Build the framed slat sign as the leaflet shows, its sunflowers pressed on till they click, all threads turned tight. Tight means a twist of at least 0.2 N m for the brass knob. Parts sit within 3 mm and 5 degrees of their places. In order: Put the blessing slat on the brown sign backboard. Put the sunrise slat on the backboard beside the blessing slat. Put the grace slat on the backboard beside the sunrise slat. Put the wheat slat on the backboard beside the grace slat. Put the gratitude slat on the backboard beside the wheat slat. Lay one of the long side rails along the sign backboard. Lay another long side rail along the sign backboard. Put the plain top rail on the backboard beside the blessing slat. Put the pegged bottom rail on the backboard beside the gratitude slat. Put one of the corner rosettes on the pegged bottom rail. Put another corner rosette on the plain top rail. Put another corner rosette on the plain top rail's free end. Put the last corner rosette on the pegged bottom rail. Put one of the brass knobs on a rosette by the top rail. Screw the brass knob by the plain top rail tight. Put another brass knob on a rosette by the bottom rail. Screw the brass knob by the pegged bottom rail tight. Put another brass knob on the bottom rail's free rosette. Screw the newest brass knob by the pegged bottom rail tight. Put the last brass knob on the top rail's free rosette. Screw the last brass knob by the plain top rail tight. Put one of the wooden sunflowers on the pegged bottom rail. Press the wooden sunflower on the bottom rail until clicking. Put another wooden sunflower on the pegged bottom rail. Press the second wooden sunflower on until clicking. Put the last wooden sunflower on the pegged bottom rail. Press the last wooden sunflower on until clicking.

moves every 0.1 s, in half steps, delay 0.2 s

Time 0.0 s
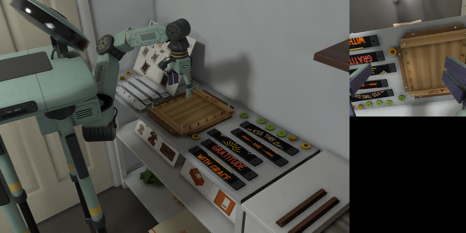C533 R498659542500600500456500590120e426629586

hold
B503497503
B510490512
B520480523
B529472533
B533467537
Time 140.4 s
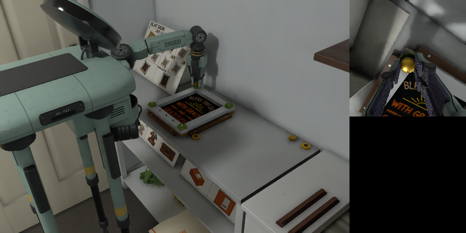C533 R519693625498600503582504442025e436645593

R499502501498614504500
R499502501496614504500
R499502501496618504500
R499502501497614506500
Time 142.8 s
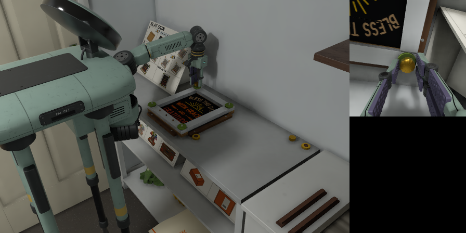C533 R519693625497600504416495555031e437650595

R500500500502384496500
R500500500503384497500
R501500499503384497500
R500500500504384496500
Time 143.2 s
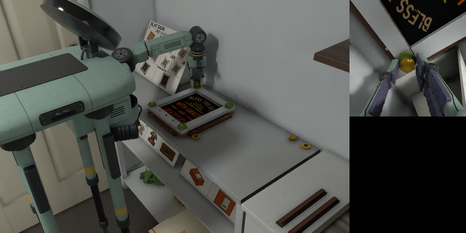C533 R519693625497600503403498475031e436646594

R500500500504386496500
R500500500503386494500
R500498500503384494500
R500500500503382494500e499496499
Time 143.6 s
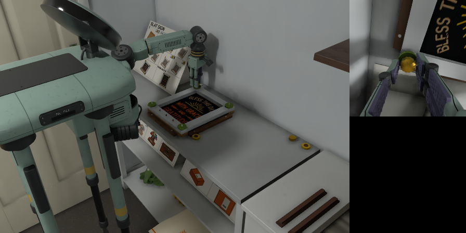C533 R519693625497600504451502413031e436642592

R500500500503384497500
R500502500503386497500e500494497
R500498500504386496500e499504501
R500500500503384494500
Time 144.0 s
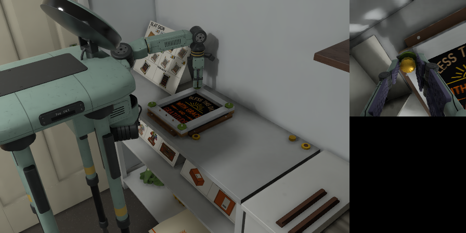C533 R519693625497600503532504405031e437640592

R500500500503382494500e499496499
R500498500503384497500e499504501
R499500499503394497500
R500502500501428499500e501504501
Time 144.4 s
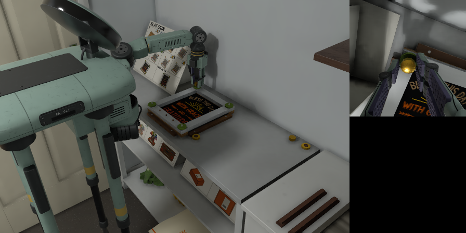C533 R519693625498600504591504459031e436641592

R500500500501478499489
R500500500499540501500
R500500500497588503500
R500500500496612504500
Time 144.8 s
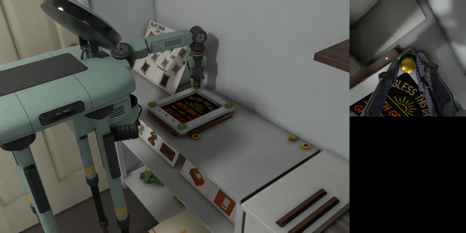C533 R519693625497600504600503495027e436642592

R500500500497618503500
R500500500498618504491
R500500500497618506500
R500500500497616506500
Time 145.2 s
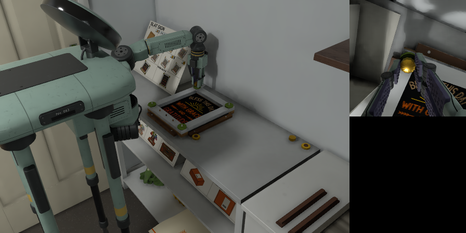C533 R519693625498600504567504426025e436646594

R499500501496616504500
R499500501496616504500
R499500501496616504500
R499500501497616506500
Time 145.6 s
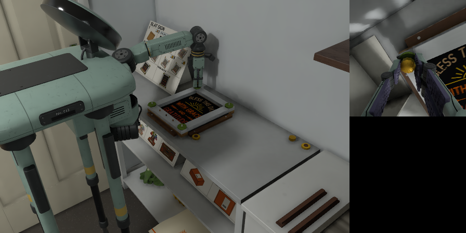C533 R519693625498600504492503400025e436650595

R499500501497616506500
R499500501497618506500e500492497
R499500501496616504500
R499500501497616506500
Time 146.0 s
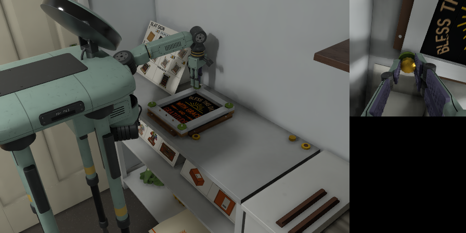C533 R519693625498600504422501438025e436652595

R499500501497618506500
R499500501498616507500e504492499
R499500501498616507500e502484496
R499500501498616507500
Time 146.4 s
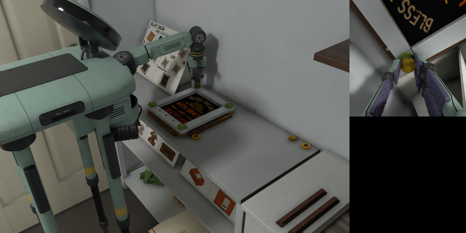C533 R519693625499600503401498515025e436652596

R499500501497608506510
R499500501498570504506
hold
hold
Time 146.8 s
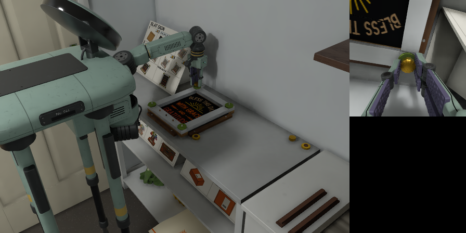C533 R519693625498600503440497580027e436653596

R500500500501500501500
hold
hold
R501500499501454499500
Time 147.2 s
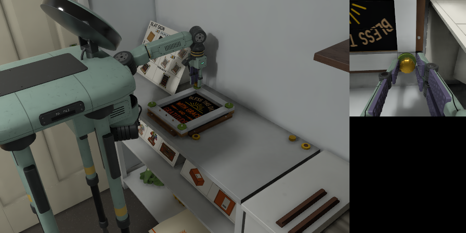C533 R519693625497600503445496583031e437652596

R501500499503408497500
R500500500503384494500
R500500500503384494500
R500500500503382494500
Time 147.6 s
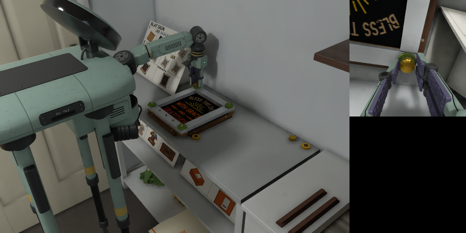C533 R519693625497600504417495555031e437651595

R500500500503382497500e500474492
R499500501502384496500
R501498501503386494500
R500500500503384494500
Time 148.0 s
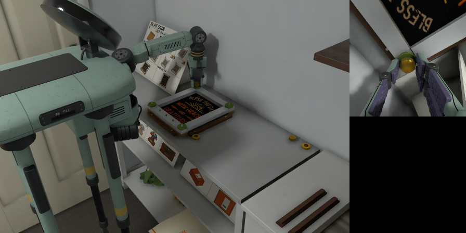C533 R519693625497600504403498476031e436646594

R500500500503384497500
R500500500503384497500
R500500500504384496500
R500500500503384494500e497500500
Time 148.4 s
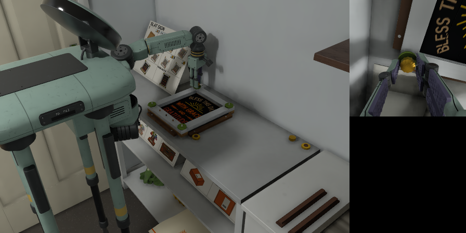C533 R519693625497600503452501412031e436642592

R500498500503386494500
R500500500502386496500e500500500
R500500500503384497500e500506503
R500500500503384497500
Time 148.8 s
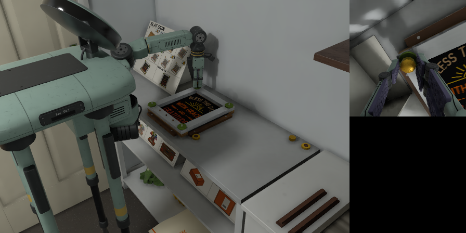C533 R519693625498600503532504405031e436641592

R500500500504386496500e501496499
R500500500504382496500e499506501
R500500500503392497500
R500500500501428499500
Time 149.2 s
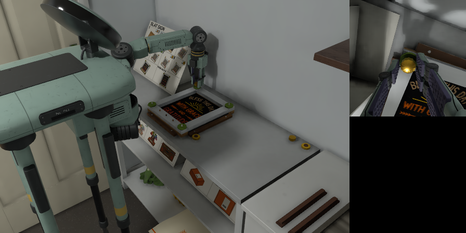C533 R519693625497600504591504458031e436642592

R500500500501480499489
R500500500500540500500
R500500500497588503500
R500500500496612504500
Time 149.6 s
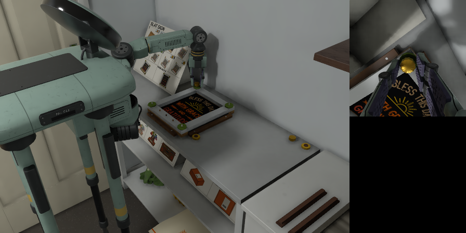C533 R519693625497600504600503495030e436642592

R499500499496618504500
R499500499497616506500
R499500499497616506500
R497500500497618506490
